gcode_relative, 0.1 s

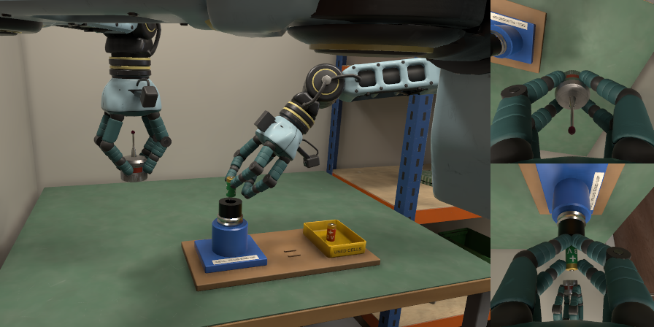R 508 103 147, 7 65 -76, -99 10 0, 0, tips 19 -7 130, 19 6 130, -19 14 131, -19 -15 131. L 533 280 193, 0 0 -100, -12 99 0, 15, tips 19 15 129, 19 -16 130, -19 -16 129, -19 16 129. Base. Camera -88 381 358, 87 -41 -26, -42 -91 3

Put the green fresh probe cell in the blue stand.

T1 G91 G1 X0.2 Y-0.4 Z-2.4
T2 G91 G1 X0.0 Y0.0 Z0.0 A0.0 B0.0 C0.0 S0.2
